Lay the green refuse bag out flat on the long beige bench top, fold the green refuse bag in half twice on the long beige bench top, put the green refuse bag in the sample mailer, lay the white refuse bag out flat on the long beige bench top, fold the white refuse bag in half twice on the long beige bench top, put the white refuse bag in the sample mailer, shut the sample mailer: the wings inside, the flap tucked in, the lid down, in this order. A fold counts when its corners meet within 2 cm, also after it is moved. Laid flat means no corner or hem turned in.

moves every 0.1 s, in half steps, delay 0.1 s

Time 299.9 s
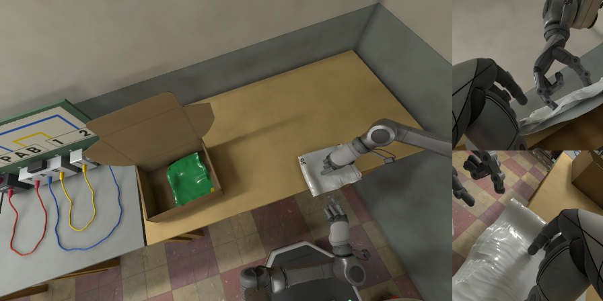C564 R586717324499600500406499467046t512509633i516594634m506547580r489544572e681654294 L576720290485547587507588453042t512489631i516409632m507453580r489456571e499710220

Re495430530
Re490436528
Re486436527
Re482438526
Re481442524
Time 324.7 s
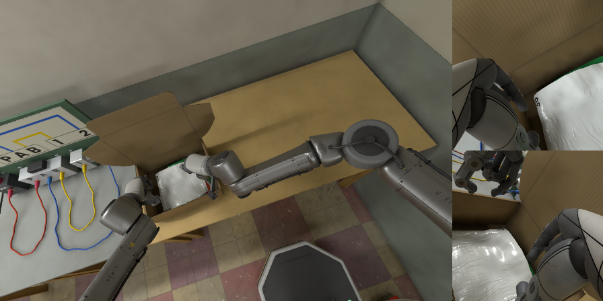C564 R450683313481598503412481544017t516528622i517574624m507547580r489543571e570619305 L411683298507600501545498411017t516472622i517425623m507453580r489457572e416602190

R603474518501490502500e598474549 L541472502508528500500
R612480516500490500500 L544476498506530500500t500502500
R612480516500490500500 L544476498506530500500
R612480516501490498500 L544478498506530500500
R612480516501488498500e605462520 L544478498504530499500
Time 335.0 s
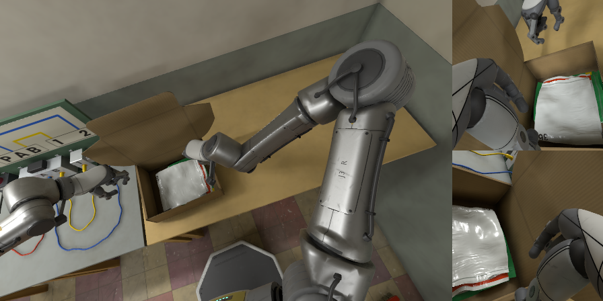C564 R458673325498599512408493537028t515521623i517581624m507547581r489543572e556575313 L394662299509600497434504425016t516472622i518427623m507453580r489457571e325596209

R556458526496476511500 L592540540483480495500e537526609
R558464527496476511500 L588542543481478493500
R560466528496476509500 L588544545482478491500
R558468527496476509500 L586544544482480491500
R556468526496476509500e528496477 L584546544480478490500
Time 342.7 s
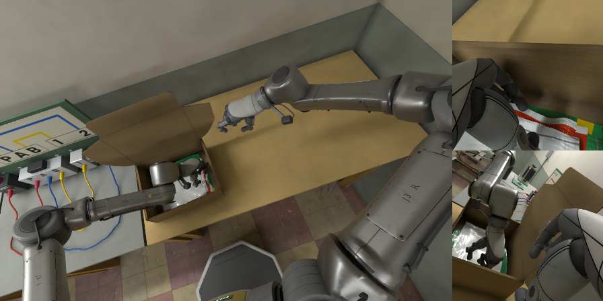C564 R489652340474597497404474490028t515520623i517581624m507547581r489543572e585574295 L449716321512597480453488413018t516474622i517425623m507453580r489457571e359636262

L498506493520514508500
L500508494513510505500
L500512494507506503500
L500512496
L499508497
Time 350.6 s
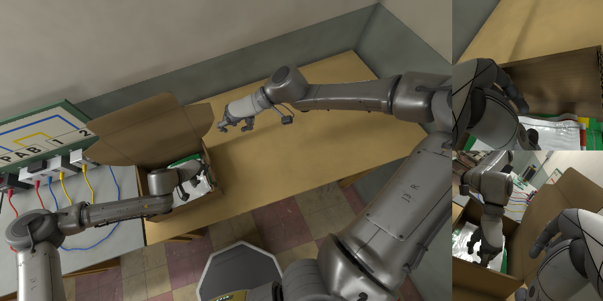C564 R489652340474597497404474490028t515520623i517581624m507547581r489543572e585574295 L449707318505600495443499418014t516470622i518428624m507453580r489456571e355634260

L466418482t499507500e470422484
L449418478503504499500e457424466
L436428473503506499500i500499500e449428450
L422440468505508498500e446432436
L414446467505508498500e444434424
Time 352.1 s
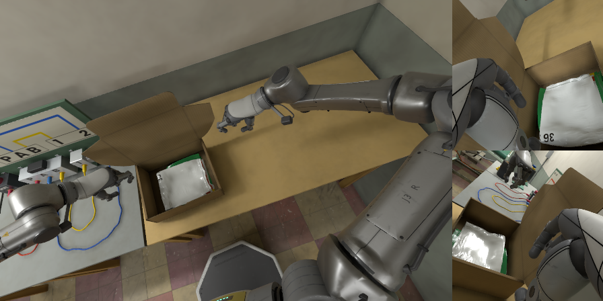C564 R489652340474597497404474490028t515520623i517581624m507547581r489543572e585574295 L391662298510599510428514432028t515480622i517419623m507453580r489456571e327586204

L402464477505512491500
L405466478505512491500
R501498498 L422472480505512493500
L444478485504510495500
L469486492501504496500
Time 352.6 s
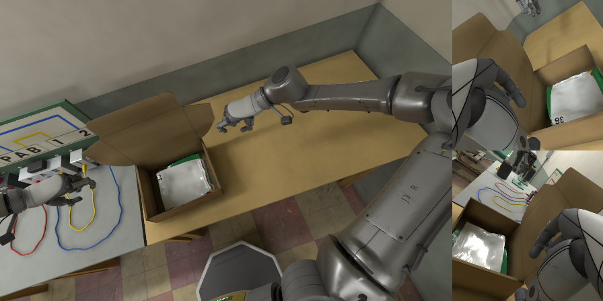C564 R489651340474597497404474490028t515520623i517581624m507547581r489543572e585574295 L367653292519597515423524441028t515480622i517419623m507453580r489456571e324590188

hold
hold
hold
hold
hold
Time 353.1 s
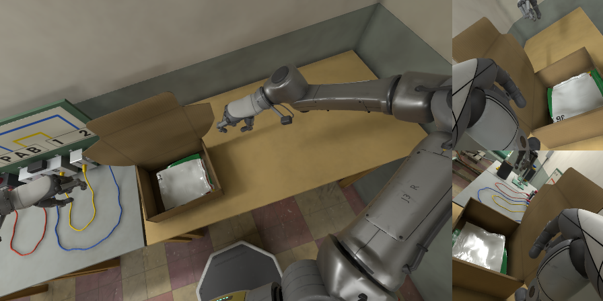C564 R489651340474597497404474490028t515520623i517581624m507547581r489543572e585574295 L363651291521597515422526443028t515480622i517419623m507453580r489456571e324591187

L503500497
hold
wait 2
R496496505500492500500e487508516 L500498506500508500500e501500524
R490494513499484502500e476516529 L497496518500518500500
R485496526499474502500e462522543 L494494532501526498500
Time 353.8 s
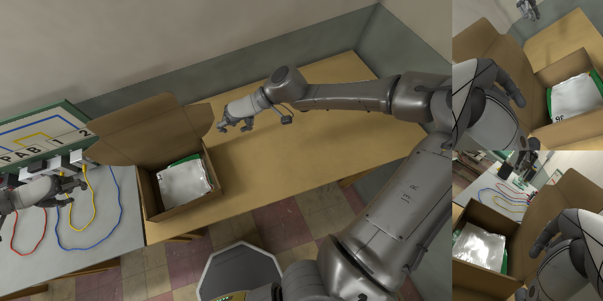C564 R489651340474597497404474488028t515520623i517581624m507547581r489543572e584575296 L363651291521597515421526445028t515480622i517419623m507453580r489456571e324591188

R481494533499468502500e450524551 L494494538501532498500
R478492534499464502500e442528555 L493492540501536498500
R476492534499464502500e438532555 L495490541501536498500
R479492532499464502500 L496492539501536498500
R479492532499464502500 L495492539501536498500e518540597
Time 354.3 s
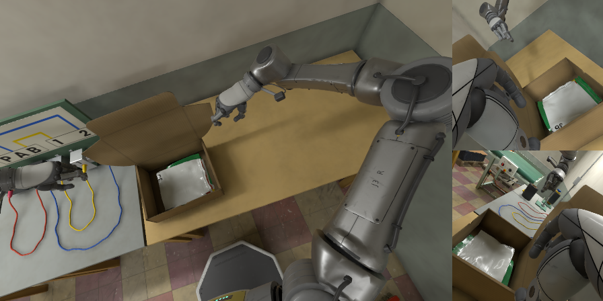C564 R484650349475596488412472461028t515520623i517581624m507547581r489543572e572581308 L361650302526596508409528470028t515480622i517419623m507453580r489456571e325595207

R476492534499464502500 L495492541501536498500
R476492534499464502500 L495492541501536498500
R476492534501464503500 L495492541500536500500
R477492532501464503500 L497492542500534500500
R475494531500472500500 L499492540502530501500
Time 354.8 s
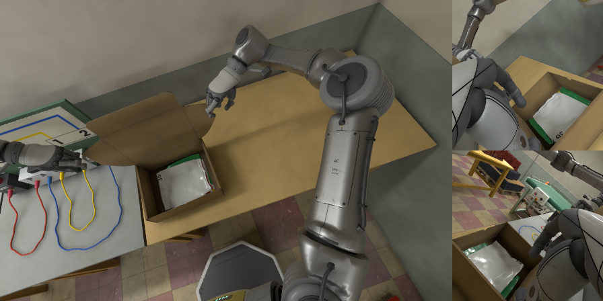C564 R477648358478595480431470434028t515520623i517581624m507547581r489543572e551588319 L360648313530595500405530502028t515480622i517419623m507453580r489456571e332603232

R472496528500480500500 L502494539502522501500
R469496524500488500500 L506496539499512502500
R469496520 L509496538499504502500
R469498514 L515496532
R471498504500500500500 L521498523500500500500
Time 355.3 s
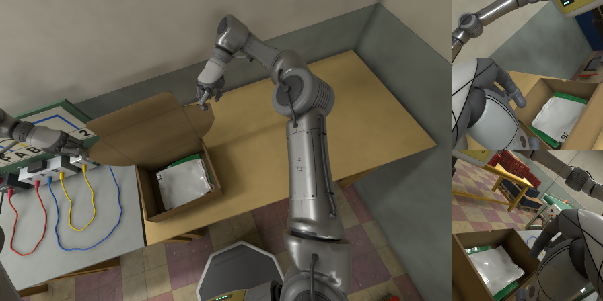C564 R470647366480595476443469424028t515520623i517581624m507547581r489543572e531598325 L360647324531595495407531519028t515480622i517419623m507453580r489456571e346605252

R471498493499500502500 L527498513501500498500
R472498485497500503500 L529498507499500497500e524500520
R477498482 L527498502499500497500e519502516
R484500485 L523498502e518502514
R493500491 L513498499501498498500e513504511
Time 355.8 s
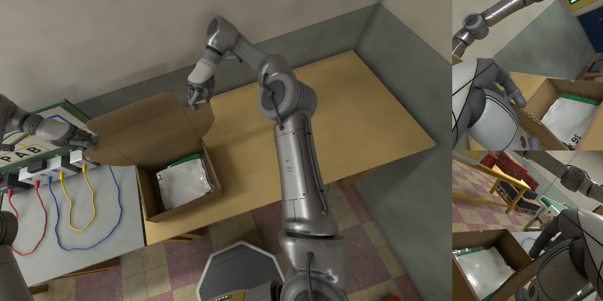C564 R462647366479594474444467424028t515520623i517581624m507547581r489543572e524600326 L366647329532594494407533519028t515480622i517419623m507453580r489456571e351605258

R498496495499500502500
hold
hold
hold
hold
R505498493
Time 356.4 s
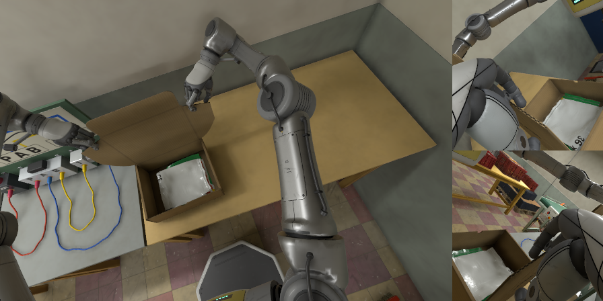C564 R460647365479594473444466425028t515520623i517581624m507547581r489543572e524601326 L368647329533594494408534518028t515480622i517419623m507453580r489456571e351605257

L503498493
R505498493
hold
hold
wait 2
Le508522514
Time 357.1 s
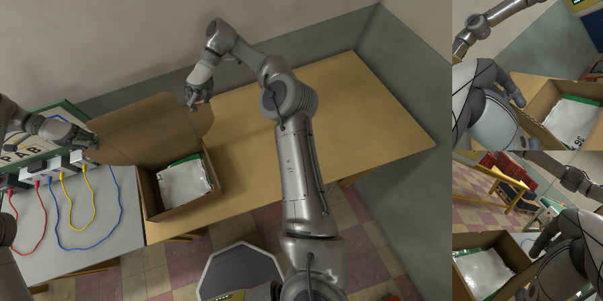C564 R461647365479594473444466425028t515520623i517581624m507547581r489543572e525600326 L368647329533594494408534518028t515480622i517419623m507453580r489456571e350605257

Le505538508
Le506542511
Le509538514
Re487512501 Le514536514
Re487514501 Le516534515
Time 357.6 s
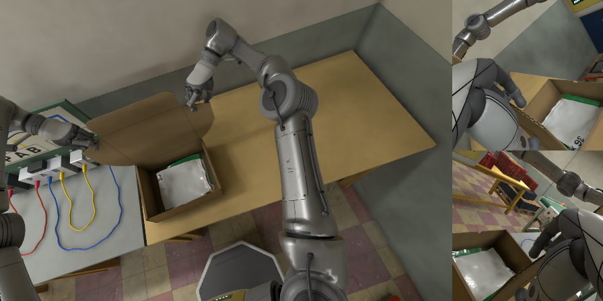C564 R461647365479594473444466425028t515520623i517581624m507547581r489543572e525600326 L368647329533594494408534518028t515480622i517419623m507453580r489456571e349613257

R502498494500504500500 L504500495500498500500e512530509
R503500493500510500500 L505500493500490500500e496528494
R505500493500520500500 L503500493500480500500e479522477
R505500491500528500500 L502500490501472498500
R506502490499534502500 L502502488501466498500
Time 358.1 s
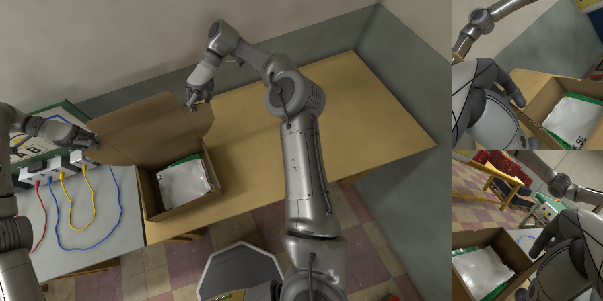C564 R461648365477594475438466429028t515520623i517581624m507547581r489543572e530598325 L368647329533594496406534511028t515480622i517419623m507453580r489456571e347622253

R506502490499538502500e563478488 L504502489501464498500
R504502489499538502500e560476485 L504502489501462498500
R504502489499538502500e558480484 L504504489501462496500m499500500
R505502487499538504500e559486482 L505504487501462496500
R504502484499538504500 L508502486501462496500
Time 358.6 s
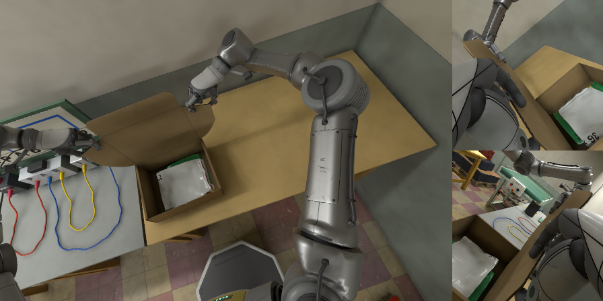C564 R462648363470594483419465453028t515520623i517581624m507547581r489543572e548590321 L369648327534594508408535480028t515480622i517419623m507453580r489456571e335628237

R504502480499540502500t500500499 L511502483501460498500i499500501m500501500
R502500477499540502500 L514502482501460498500t500500501
R502500477499538502500i499499500 L514504482501462496500
R502502477501538503500 L515504482501462496500e477488437
R502502477500538504500 L515504482503460497500i499501500e479482438
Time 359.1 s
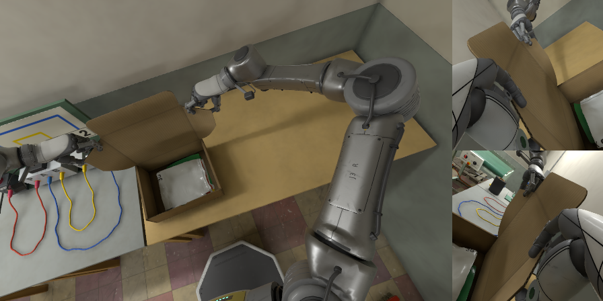C564 R462648359464593492409463481028t515520622i517582624m507547581r489543572e564585314 L371648324531593519419536453028t515480622i517419624m506453580r489456571e327629219

R501502475502538505500t500500501 L518506481505460498500i499499500
R499502474502540505500i498499499 L518506481508462497500t500496499i500504499m500500499r500500499
R498504473503540508500 L518508481508462497500t501492499i501508498m501500497r500500497
R498504473505538508500 L520508482508462497500t501490498i501511497m501500496r500500497
R499504474505538508500 L524508482510462495500t500492499i500510497r500500497e498526467
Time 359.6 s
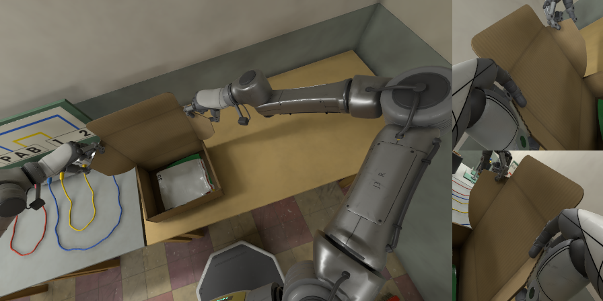C564 R461649352461591509410460515028t515520622i517582623m507547581r489543572e577587307 L375648319523592533442540429025t515477621i517418624m506453579r489456570e322624203

R497506475505538508500i499498499 L524508482510462495500t500496500i500508498m500500497r500500497e503560475
R497506475506538511500 L525508484512462496500t500498501i500506499m500500497r500500497e510586487
R494506476508538512500t500499501e515572506 L525508486514462497500t500499501i500504499m500500497r500500497e518598498
R494508476508538514500e502568511 L525510486514462497500t499499501i499503499m500500497r500499497
R494508476509540514500i498498500 L525510486516462498500t499500500i499502499m500499498r500499499
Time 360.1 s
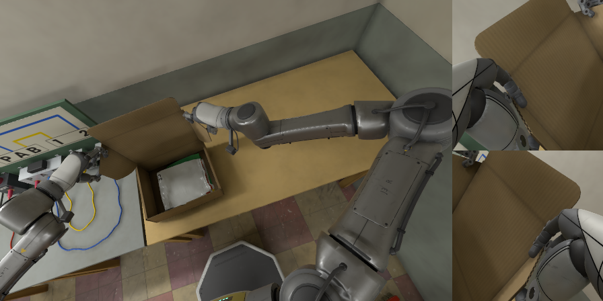C564 R460650345461588527421453539028t515520622i517581623m507547581r489543572e584599305 L381649315512588547469548418025t515477621i518419624m507453573r489456565e323637197

R492508476509540514500t500500502i497498500 L527510487516462498500m500499501r500499501
R492506477509538514500i497499499 L527510487516462498500t500500501i499502499m500500503r500500503
R491508479509538514500 L524510488516462498500t500499501i500504499
R489508479510538513500t500502501 L523508490513462499500t500496500i499506498
R489504479510538513500i497500499 L523506492514462497500t500494500i499508498m500499498r500499498
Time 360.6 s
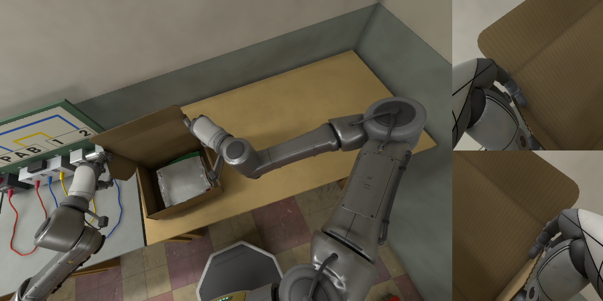C564 R458652339464582545442443558029t514519623i517580624m507547581r489543572e577611312 L387651312496581558496558419027t515478621i518418624m507453574r489455566e333663204

R490502481508536512500e425552537 L523504492514464497500t500496500i499506498m500500497r500499497
R491502484506530511500e428544530 L517502494510470497500t500497500i499504498m500500497
R495502490505522508500t500502501e447528520 L512502496508480497500t500498500i499503499
R498500495t500503500e470516510 Lt500499500i498502499m500500501r500501501
R501498498503506503500i497500499 L501500498503496499500i498501499m500500502r500501502
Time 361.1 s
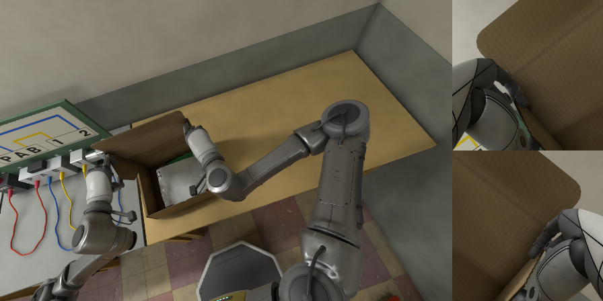C564 R455653336472577558463436568028t514519623i517580624m507547581r489543572e561622320 L392652311481576562518565426026t515479621i519420624m507453571r489455563e346677215

L499498497m500500503r500501503
Lt500499501m500500503
Lm500500503r500500502
R501498503 L497500501t500500501i498501500r500500502
R500498504i497500498 L497500503m500500502 B499500500
